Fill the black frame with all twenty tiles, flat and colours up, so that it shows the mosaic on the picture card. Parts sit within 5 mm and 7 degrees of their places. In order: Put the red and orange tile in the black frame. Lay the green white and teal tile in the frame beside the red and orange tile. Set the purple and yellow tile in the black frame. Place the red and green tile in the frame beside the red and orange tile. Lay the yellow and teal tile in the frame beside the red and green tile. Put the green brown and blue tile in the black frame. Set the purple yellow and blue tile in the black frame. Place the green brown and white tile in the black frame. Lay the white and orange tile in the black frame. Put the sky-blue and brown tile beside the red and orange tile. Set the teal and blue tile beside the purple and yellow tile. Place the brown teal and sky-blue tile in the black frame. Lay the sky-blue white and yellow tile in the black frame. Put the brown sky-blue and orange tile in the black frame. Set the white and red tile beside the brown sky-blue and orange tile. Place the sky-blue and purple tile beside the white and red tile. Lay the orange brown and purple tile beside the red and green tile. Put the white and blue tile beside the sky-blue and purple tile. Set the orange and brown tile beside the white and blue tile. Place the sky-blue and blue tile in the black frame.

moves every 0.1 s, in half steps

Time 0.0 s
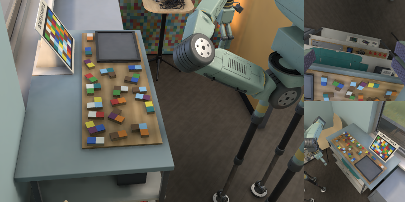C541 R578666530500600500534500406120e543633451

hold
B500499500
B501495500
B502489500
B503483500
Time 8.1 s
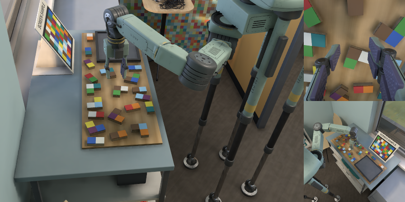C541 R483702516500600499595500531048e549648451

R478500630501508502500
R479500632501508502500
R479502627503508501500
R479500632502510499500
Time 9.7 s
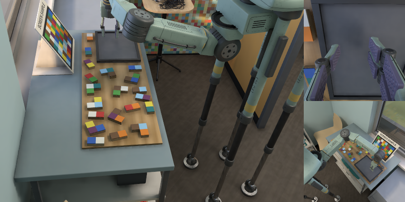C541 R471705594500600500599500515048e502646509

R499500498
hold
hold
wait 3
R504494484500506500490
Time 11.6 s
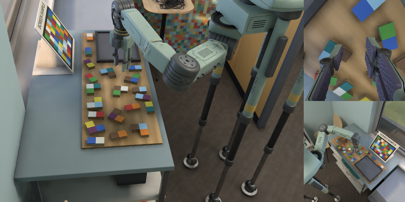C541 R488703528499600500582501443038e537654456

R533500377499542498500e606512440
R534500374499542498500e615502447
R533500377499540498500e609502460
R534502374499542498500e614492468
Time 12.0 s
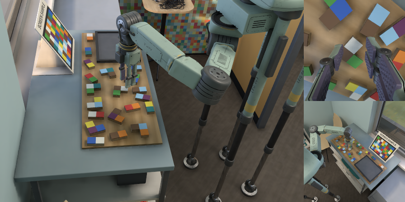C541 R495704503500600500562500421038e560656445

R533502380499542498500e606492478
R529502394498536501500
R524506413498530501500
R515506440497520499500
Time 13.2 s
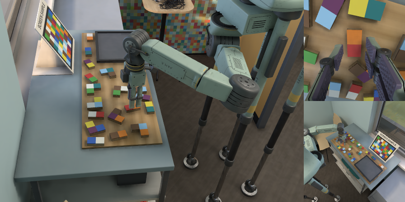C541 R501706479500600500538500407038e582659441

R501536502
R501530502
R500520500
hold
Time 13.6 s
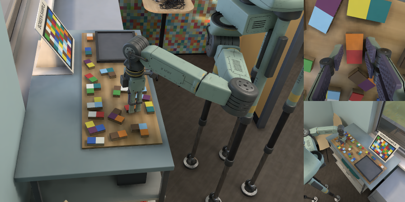C541 R501712479500600500537500407038e582662440

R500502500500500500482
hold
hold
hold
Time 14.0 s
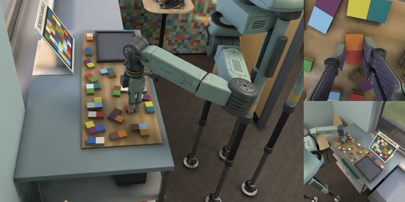C541 R502712479500600500537500407027e582663440

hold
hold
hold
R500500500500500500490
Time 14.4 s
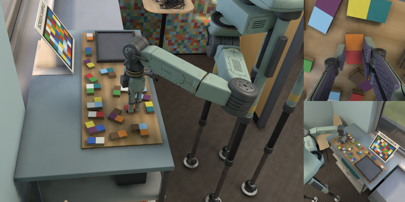C541 R502712479500600500537500407027e582663440

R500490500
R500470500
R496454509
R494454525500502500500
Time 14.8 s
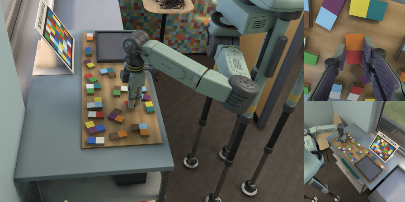C541 R501705481500600500537500407027e582660441

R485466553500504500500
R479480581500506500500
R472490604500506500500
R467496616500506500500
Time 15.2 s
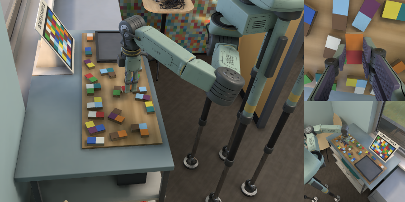C541 R497701498500600499533499406027e570655443

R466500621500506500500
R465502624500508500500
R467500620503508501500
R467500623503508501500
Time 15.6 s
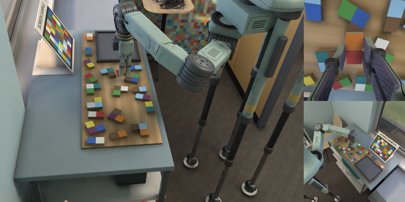C541 R490701523500600499528499404027e548650451

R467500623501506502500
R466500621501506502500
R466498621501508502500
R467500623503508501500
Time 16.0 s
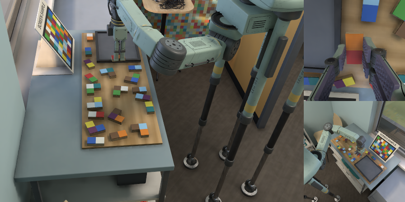C541 R483701548500600499523499403027e527647467

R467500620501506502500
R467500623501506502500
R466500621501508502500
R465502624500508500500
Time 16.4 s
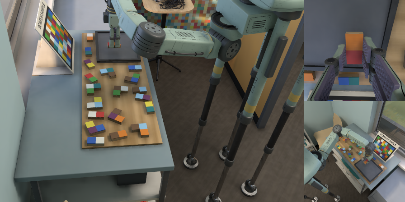C541 R476702573500600499519499402027e511646487

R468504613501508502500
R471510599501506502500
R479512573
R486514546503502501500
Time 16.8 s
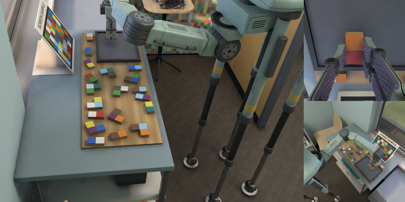C541 R472703592500600499515499401027e502647506

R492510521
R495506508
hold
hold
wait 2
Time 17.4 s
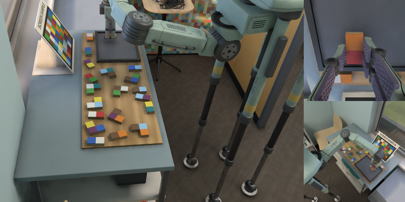C541 R471705594500600500515500401027e501648509

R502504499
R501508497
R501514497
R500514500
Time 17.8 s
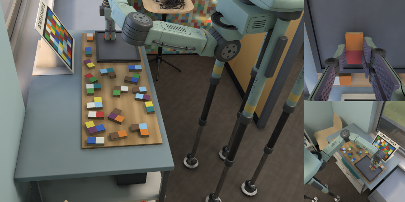C541 R471706593500600500515500401027e501649508

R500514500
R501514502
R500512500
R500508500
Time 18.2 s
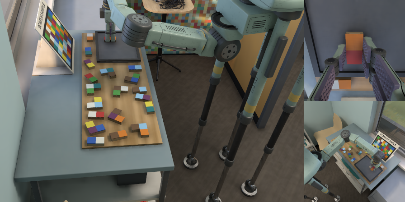C541 R471709593500600500515500401027e501650508

hold
hold
hold
R500500500498500501510
R500500500498500501507
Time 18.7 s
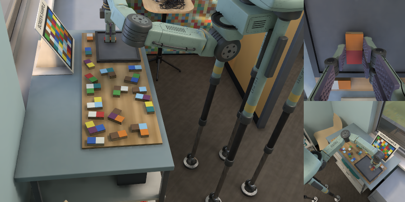C541 R471709593500600500515500401030e501650508

hold
hold
R500494500
R500482500
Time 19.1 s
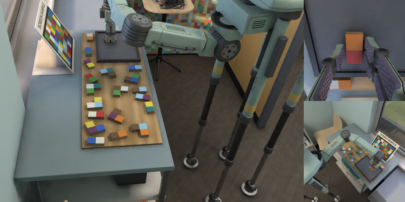C541 R471709593499600499515499401034e501650508

R499474491502496499500
R497474476502488499500
R495480449500474500532
R492488421500458500500
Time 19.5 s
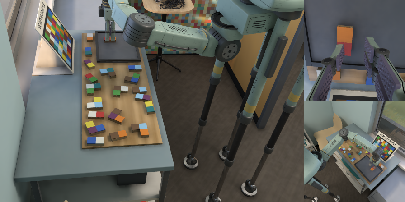C541 R470704586499600500527500404036e503647504

R489494397500446500500
R489498385500440500500
R489500381499436498500
R488500379499434498500
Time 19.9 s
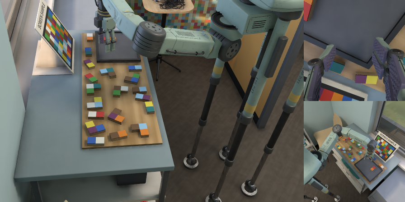C541 R468703563500600500565500424066e511645486

R488500379500436500500
R489500381500438500500
R489500381499438498500
R489500381499436498500
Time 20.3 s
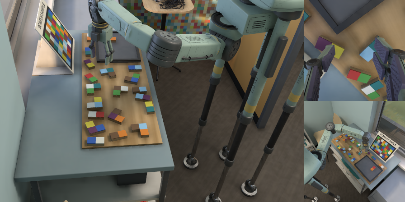C541 R465703538500600500592500460066e523644471

R487500382498436501500
R488502379498436501500e557486456
R488506388500442500500
R491512405500450500500
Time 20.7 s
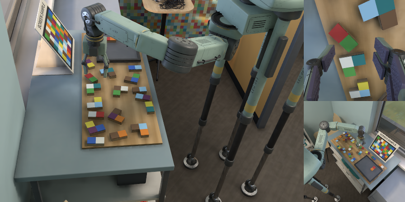C541 R463704517500600500600500498066e535642462

R493516430499462498500
R496518455497476499500
R498512478498488501500
R499506491
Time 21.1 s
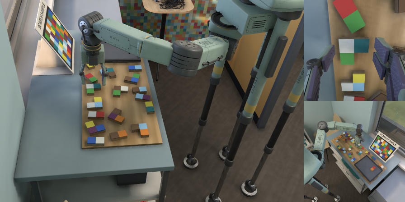C541 R462707506500600500598500518066e539643459

hold
hold
hold
hold
R500510500
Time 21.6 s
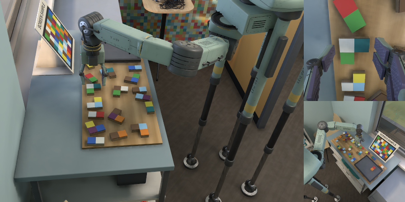C541 R462707506500600500598500518066e539643459

R500520500
R500526500
R500520500
R500512500
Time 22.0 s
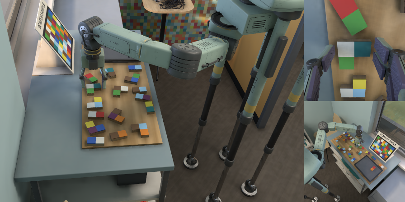C541 R462712506500600500598500518066e538645458

R500506500500500500482
hold
hold
hold
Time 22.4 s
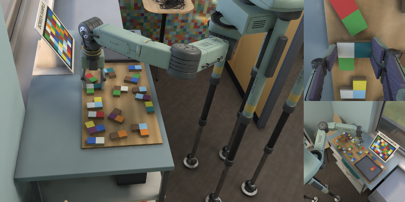C541 R462712506500600500598500518056e538645458

hold
hold
hold
R500500500500500500490
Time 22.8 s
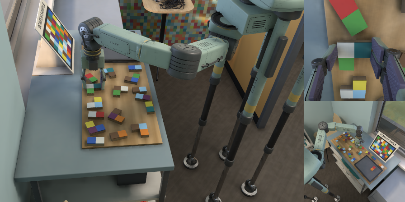C541 R462712506500600500598500518055e538645458

R500496500
R500478500
R500458504
R501454518
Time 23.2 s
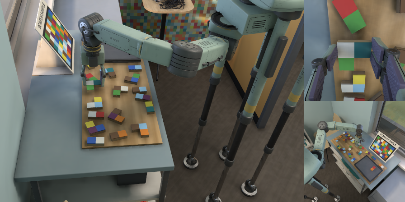C541 R462707507500600500598500518055e539643459

R506460536
R508474568
R511482596e461510524
R515494615500502500500e447520532
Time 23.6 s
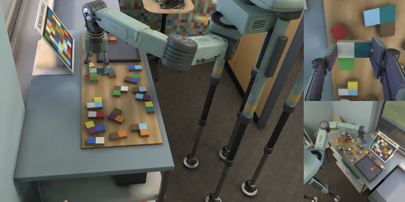C541 R464702522500600500598500518055e534641463

R515498622e444508543
R515500622
R517500625502502499500
R516500623
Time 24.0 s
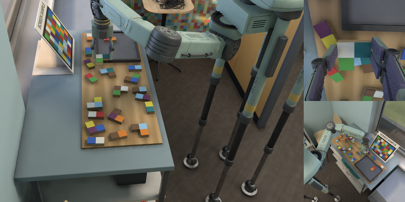C541 R467702547500600499599500517055e523641473

R516500623
R516500623
R517500621500502500500
R516500623
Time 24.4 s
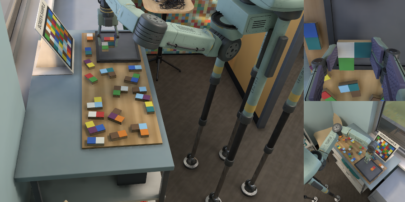C541 R471702572501600499599499516055e512639489

R516500623
R516500623
R515502622501502502500
R514506608
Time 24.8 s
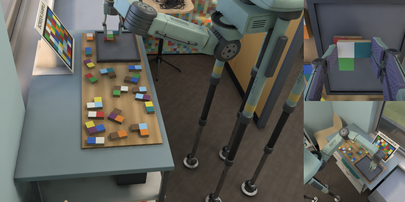C541 R474702597500600499599500515055e504639510

R512512589
R508514560
R506514536
R502508515
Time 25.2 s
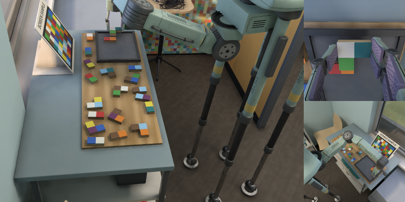C541 R476705609500600499599500515055e501641522

hold
hold
hold
R499504498
R499508498
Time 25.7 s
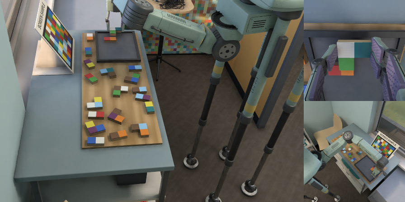C541 R476705609500600499599500515055e501641522

R499510498
R500510500
R502510499
R501510497
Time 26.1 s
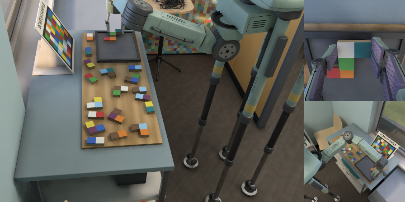C541 R476707609500600499599500515055e501642522

R501510497
R502512499
R501510502
R499506503
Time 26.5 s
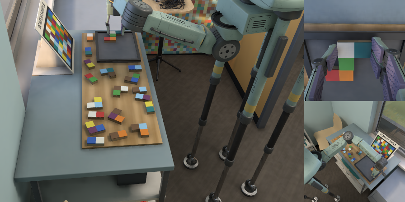C541 R476709608500600499599500515055e501643522

hold
hold
hold
R500500500500500500510
R500500500500500500507
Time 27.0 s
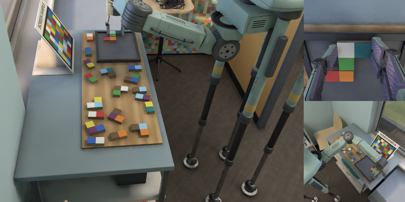C541 R476710609500600499599500515055e500643522

hold
hold
R500492500
R500480500
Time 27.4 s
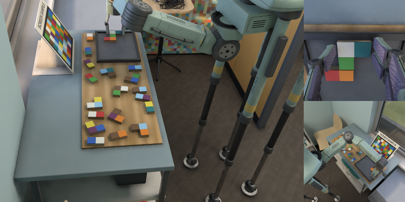C541 R476709609500600499599500515063e500643522

R497474490500506500500
R492474475500514500500
R481480449502526499504
R470488420502540499500
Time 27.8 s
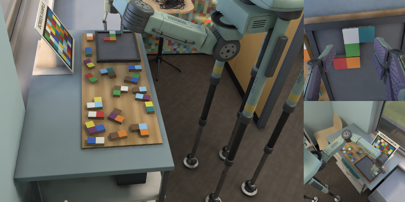C541 R473704601500600500600500502066e502642518

R461494393500554500500
R458498380500560500500
R456500377500562500500
R455500375500564500500
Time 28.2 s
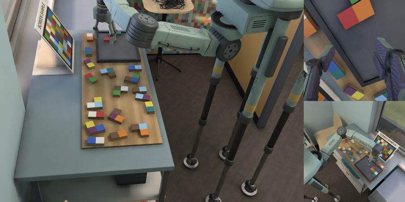C541 R466703581500600501594500466066e506645499

R456500377497564499500
R453502376497564499500
R458508385498560501500
R463512401500550500500
